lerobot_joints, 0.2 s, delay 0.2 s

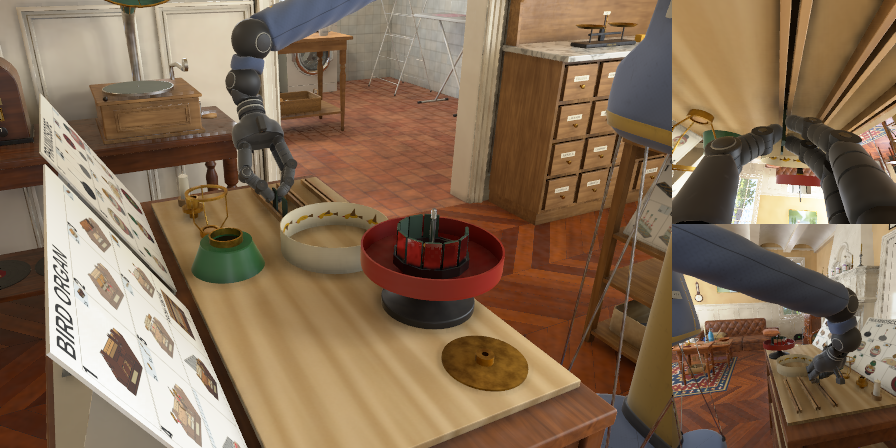R joints 88 54 -107 78 -54 42 -65, 829 -355 60, -6 68 -73, -99 -11 -1, 1, tips 0 -12 177, 15 11 178, -15 11 179. Torso joints 740. Camera 1069 731 493, -30 -86 -42, -94 33 0
{"j1.pos": 88.1, "j2.pos": 53.8, "j3.pos": -106.9, "j4.pos": 78.1, "j5.pos": -53.9, "j6.pos": 41.9, "j7.pos": -64.6, "grip.pos": 0, "thumb_x.pos": 0.0, "thumb_y.pos": -12.3, "thumb_z.pos": 177.1, "index_x.pos": 15.2, "index_y.pos": 11.0, "index_z.pos": 178.3, "middle_x.pos": -15.2, "middle_y.pos": 10.9, "middle_z.pos": 178.6, "t1.pos": 739.8}

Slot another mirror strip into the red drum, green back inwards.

{"j1.pos": 88.8, "j2.pos": 54.1, "j3.pos": -106.7, "j4.pos": 78.7, "j5.pos": -54.5, "j6.pos": 42.0, "j7.pos": -64.4, "grip.pos": 0, "thumb_x.pos": 0.0, "thumb_y.pos": 17.9, "thumb_z.pos": 159.4, "index_x.pos": 15.2, "index_y.pos": -11.0, "index_z.pos": 166.6, "middle_x.pos": -15.2, "middle_y.pos": -13.9, "middle_z.pos": 166.0, "t1.pos": 739.8}
